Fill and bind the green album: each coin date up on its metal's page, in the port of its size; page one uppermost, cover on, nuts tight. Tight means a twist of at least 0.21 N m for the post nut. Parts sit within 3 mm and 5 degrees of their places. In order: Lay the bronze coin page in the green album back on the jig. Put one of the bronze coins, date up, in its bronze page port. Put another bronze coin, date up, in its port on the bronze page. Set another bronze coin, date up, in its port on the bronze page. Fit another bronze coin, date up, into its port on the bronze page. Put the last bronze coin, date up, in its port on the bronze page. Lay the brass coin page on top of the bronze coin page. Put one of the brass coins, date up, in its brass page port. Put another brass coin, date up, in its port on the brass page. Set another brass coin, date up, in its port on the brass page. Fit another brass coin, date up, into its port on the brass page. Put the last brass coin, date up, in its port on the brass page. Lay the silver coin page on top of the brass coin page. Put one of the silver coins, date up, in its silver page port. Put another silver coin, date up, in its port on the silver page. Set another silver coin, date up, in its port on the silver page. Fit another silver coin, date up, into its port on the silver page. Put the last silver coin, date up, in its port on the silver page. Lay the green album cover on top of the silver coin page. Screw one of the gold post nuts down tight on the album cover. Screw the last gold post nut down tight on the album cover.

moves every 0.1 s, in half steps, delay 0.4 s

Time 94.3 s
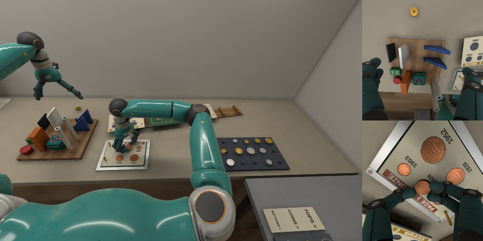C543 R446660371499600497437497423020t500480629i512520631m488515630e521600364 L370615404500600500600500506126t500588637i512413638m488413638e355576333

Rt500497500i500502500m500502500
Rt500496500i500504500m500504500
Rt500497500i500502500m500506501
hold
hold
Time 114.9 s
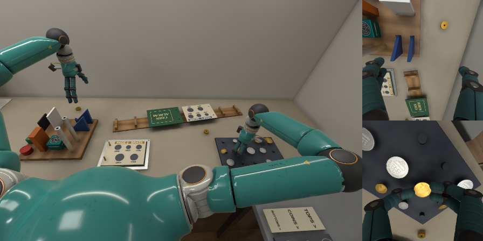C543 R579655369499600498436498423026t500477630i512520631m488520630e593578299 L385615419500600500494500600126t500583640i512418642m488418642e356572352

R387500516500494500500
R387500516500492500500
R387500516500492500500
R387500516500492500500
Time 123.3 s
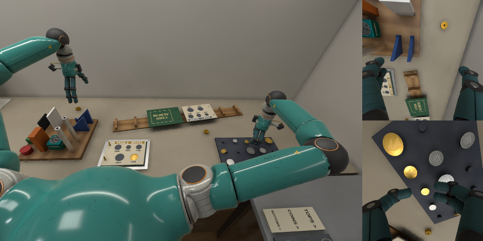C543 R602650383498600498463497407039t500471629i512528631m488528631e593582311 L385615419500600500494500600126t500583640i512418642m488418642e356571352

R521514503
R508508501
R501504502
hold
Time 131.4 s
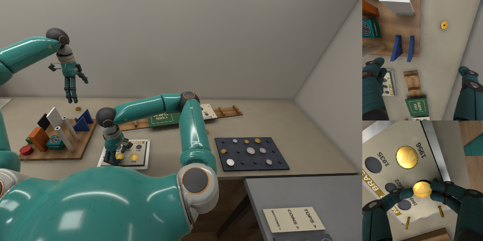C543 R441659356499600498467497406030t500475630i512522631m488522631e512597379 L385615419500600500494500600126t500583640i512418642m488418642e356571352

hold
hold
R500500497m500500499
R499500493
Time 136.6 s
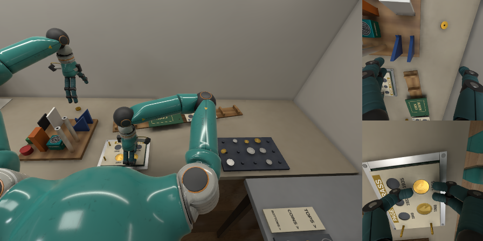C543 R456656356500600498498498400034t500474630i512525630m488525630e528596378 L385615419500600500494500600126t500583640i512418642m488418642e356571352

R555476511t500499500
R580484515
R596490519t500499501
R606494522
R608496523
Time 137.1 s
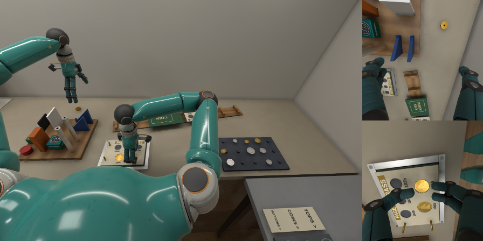C543 R459653356500600498498498400030t500477629i512524630m488524630e530594378 L385615419500600500494500600126t500583640i512418642m488418642e356571352

R606498522
R606500522e602488419
R606500522499502498500e593482411
R608500520
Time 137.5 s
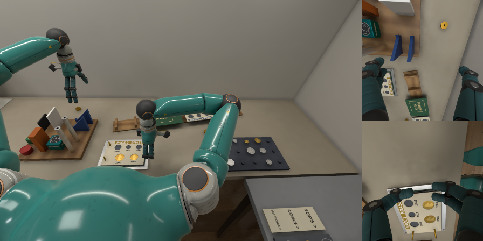C543 R478650360499600499498499400032t500475629i512524630m488524630e552593370 L385615419500600500494500600126t500583640i512418642m488418642e356571352

R608500523
R608502523
R606500522
R606500522
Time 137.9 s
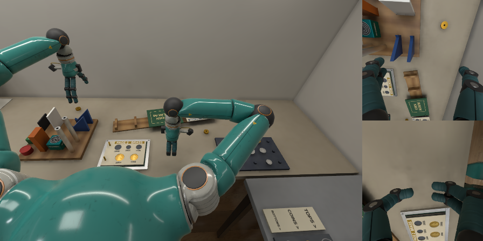C543 R501650365500600498498498400032t500475630i512524630m488524630e575591353 L385615419500600500494500600126t500583640i512418642m488418642e356571352

R608500523
R608500523
R606500522
R606500522
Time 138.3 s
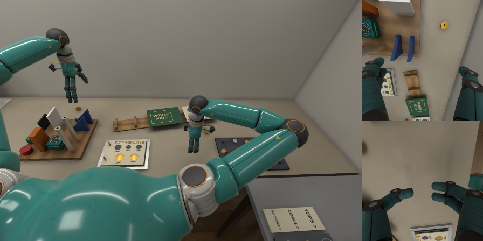C543 R524650369500600498497498400032t500475630i512524630m488524630e588587332 L385615419500600500494500600126t500583640i512418642m488418642e356571352

R608500523
R608500523
R606500522
R606500522
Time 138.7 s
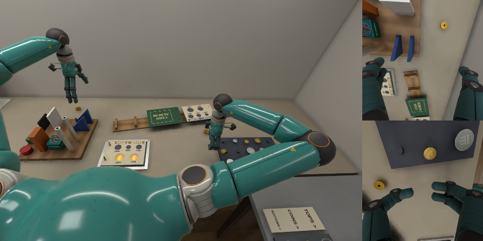C543 R547650374500600498497498400032t500475630i512524630m488524630e592583316 L385615419500600500494500600126t500583640i512418642m488418642e356571352

R606502522502502499500
R606502522
R603502521
R595504521
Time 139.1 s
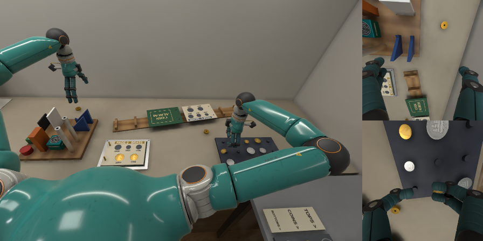C543 R570650379500600498497498400032t500475630i512524630m488524630e593580309 L385615419500600500494500600126t500583640i512418642m488418642e356571352

R580506515
R563508511
R539512508
R521512506
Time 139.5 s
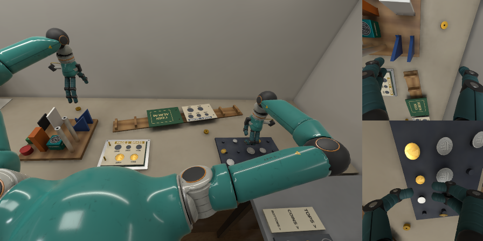C543 R593650383500600498497498400032t500475630i512524630m488524630e593581310 L385615419500600500494500600126t500583640i512418642m488418642e356571352

R507508502
hold
hold
hold
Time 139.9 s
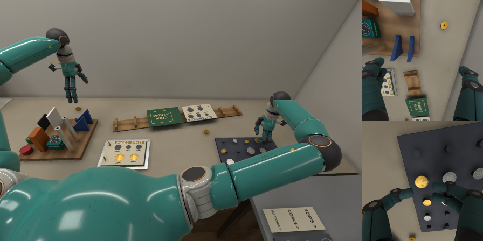C543 R607652386500600498497498400032t500475630i512524630m488524630e593583314 L385615419500600500494500600126t500583640i512418642m488418642e356571352

hold
R500508500
R500516500497500500500
R500520500
R500518500
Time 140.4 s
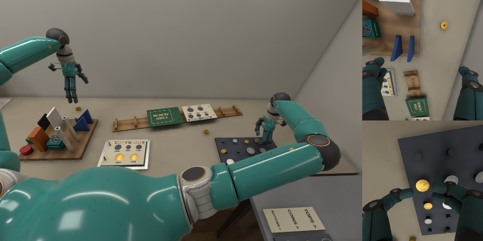C543 R608653386500600499497499400032t500475630i512524630m488524630e593584314 L385615419500600500494500600126t500583640i512418642m488418642e356571352

R502514499
Rt500504500i500496501m500496501
R500502500t500511500i500489501m500489501
R498500501t500502499i500499500m500499500
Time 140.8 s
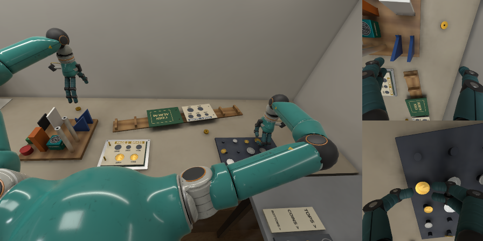C543 R608656386500600497497497400032t500475630i512524630m488524630e593584315 L385615419500600500494500600126t500583640i512418642m488418642e356571352

Rt500503498i500498498m500498498
hold
Rt500503499i500498499m500498499
hold
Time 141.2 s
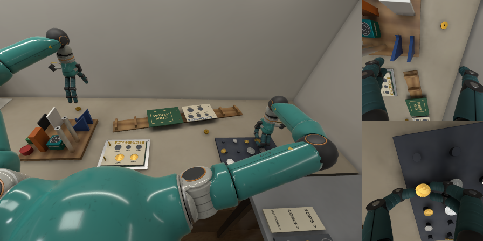C543 R608658386500600497497497400021t500480630i512519631m488519631e593585316 L385615419500600500494500600126t500583640i512418642m488418642e357571352

hold
hold
R497490500
R492480499
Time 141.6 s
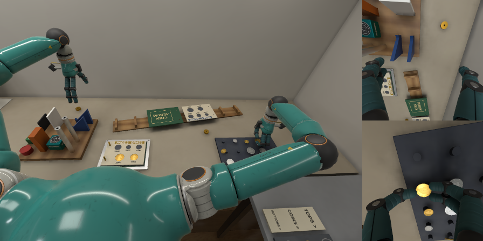C543 R608658386500600497497497400021t500481629i512519630m488519630e593585316 L385615419500600500494500600126t500583640i512418642m488418642e357571352

R468478496m500498500
R439484494
R413490491
R396494490t500503499i500498500
R389496488
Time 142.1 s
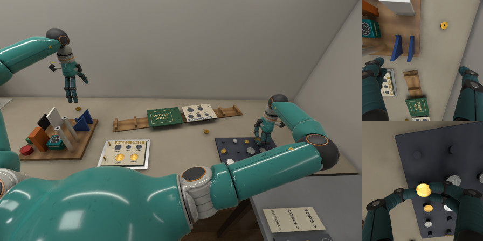C543 R606655386500600497497497400021t500481629i512519630m488519630e593584315 L385615419500600500494500600126t500583640i512418642m488418642e357571352

R387498489
R387500489m500497499
R387500489
R387500489i500497499
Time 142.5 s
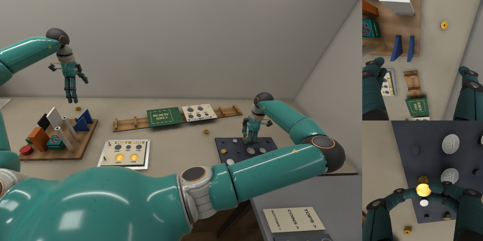C543 R587653384501600497497498400021t500481629i512519630m488519630e593582312 L385615419500600500494500600126t500583640i512418642m488418642e357571352

R387500489
R387500489
R387500489e487522559
R387500489e479526571
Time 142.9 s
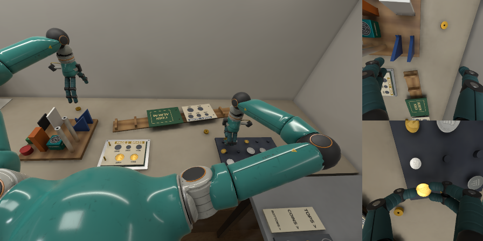C543 R563653382501600497497498400021t500481629i512519630m488519631e593583315 L385615419500600500494500600126t500583640i512418642m488418642e357571352

R387498489e472528577
R388500486
R387500489
R387500489
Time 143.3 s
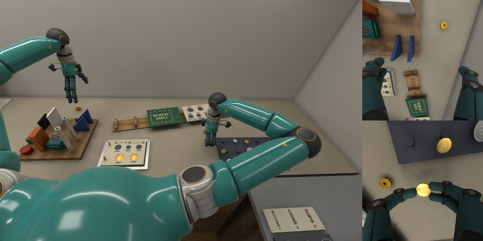C543 R539653379501600498497498400021t500481629i512519630m488519630e591588326 L385615419500600500494500600126t500583640i512418642m488418642e357571352

R387500489
R387500489
R387500489e411516580
R389500488e406508571
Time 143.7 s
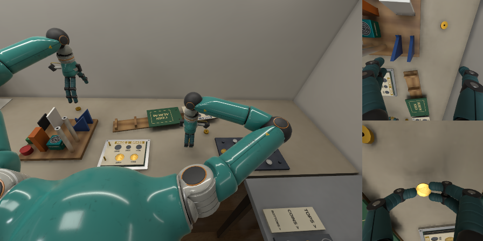C543 R514653377501600497497497400021t500481629i512519630m488519630e583594344 L385615419500600500494500600126t500583640i512418642m488418642e357571352

R387500489
R387500489
R387500489
R388500486
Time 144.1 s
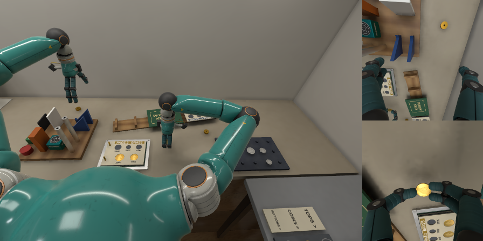C543 R490653375500600497497497400021t500481630i512519630m488519630e566599363 L385615419500600500494500600126t500583640i512418642m488418642e357571352

R389500488
R391502491
R399504490
R413504491t500504497
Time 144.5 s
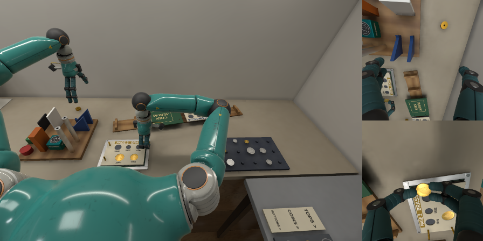C543 R466653372500600497496497400021t500481630i512519630m488519630e543601375 L385615419500600500494500600126t500583640i512418642m488418642e357571352

R431506494t500504498i500498500
R456510496
R479514497
Ri500498499
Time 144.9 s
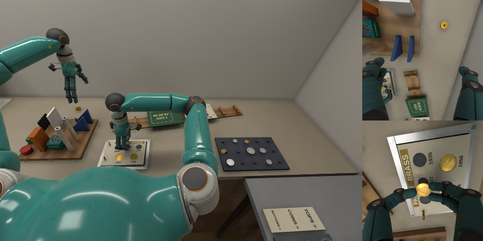C543 R443654370501600497497497400021t500481629i512519630m488519630e519602379 L385615419500600500494500600126t500583640i512418642m488418642e357571352

R497504500
hold
R500500500
hold
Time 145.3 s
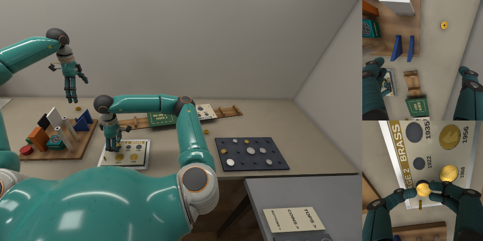C543 R435656369500600497496497400020t500481629i512519631m488519631e509603379 L385615419500600500494500600126t500583640i512418642m488418642e357571352

hold
hold
R501506502
R503512503503500500500
R503514503
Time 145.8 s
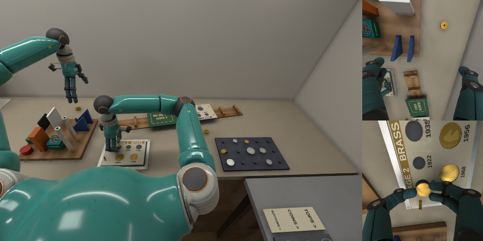C543 R435656369500600497496497400020t500481629i512519631m488519631e509603379 L385615419500600500494500600126t500583640i512418642m488418642e356571352

R501510502
R500508500
R500504500t500503498m500498499
Rt500501500i500499500m500499500
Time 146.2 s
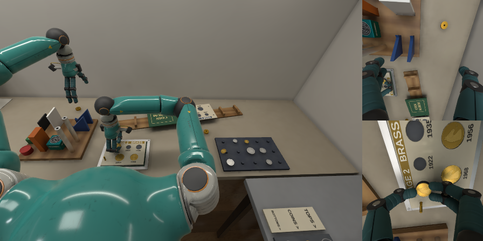C543 R435657370500600498497498400020t500481629i512519631m488519631e509604379 L385615419500600500494500600126t500583640i512418642m488418642e356571352

Rt500499500i500501500m500501500
Rt500498500i500502500m500502500
Rt500496500i500504500m500504500
hold
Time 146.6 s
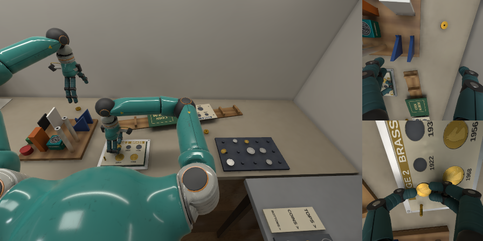C543 R435659370500600498496498400021t500481629i512519631m488519631e509605379 L385615419500600500494500600126t500583640i512418642m488418642e356571352

Rm500502500
hold
Rt500499500
R500500494
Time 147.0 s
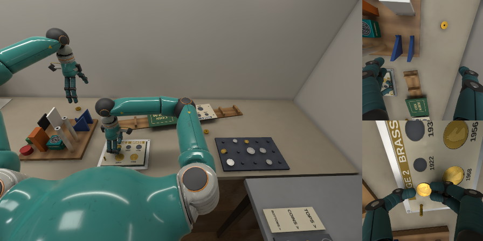C543 R435659370500600498497498400026t500478629i512521631m488522631e509605379 L385615419500600500494500600126t500583640i512418642m488418642e356571352

R499498490
R499498490
R499500493
R500500500
R499500508
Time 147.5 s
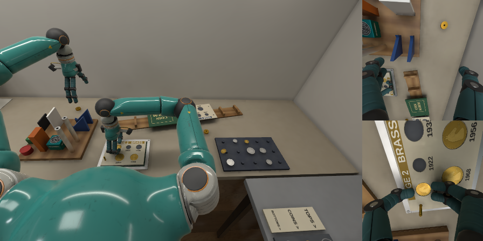C543 R435659369500600498496498400029t500477629i512523631m488523631e509605379 L385615419500600500494500600126t500583640i512418642m488418642e356571352

R501500513
R501500510
hold
R500500503
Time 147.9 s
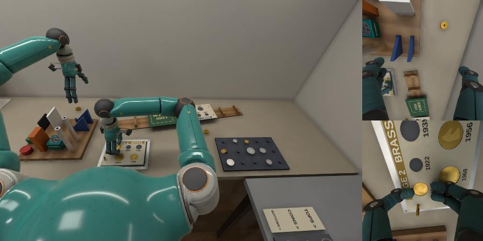C543 R435659368500600498497498400029t500476629i512523631m488523631e509605379 L385615419500600500494500600126t500583640i512418642m488418642e356571352

hold
hold
R502488499i500499500
R506476500500498500500t500502499i500498499m500498499
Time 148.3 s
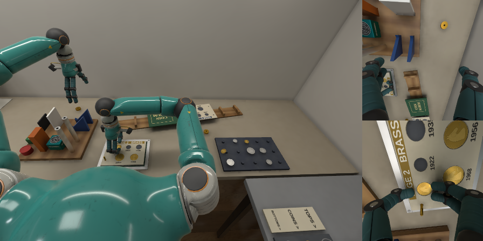C543 R435659370500600498497498400029t500476629i512523631m488523631e509605379 L385615419500600500494500600126t500583640i512418642m488418642e356571352

R527470503500494500500t500502500i500497500m500497500e525478502
R554470504499488498500i500498499m500498499e552478502
R580474507500482500500t500503499i500497499m500497499
R600480508500478500500t500499500i500499500m500499500
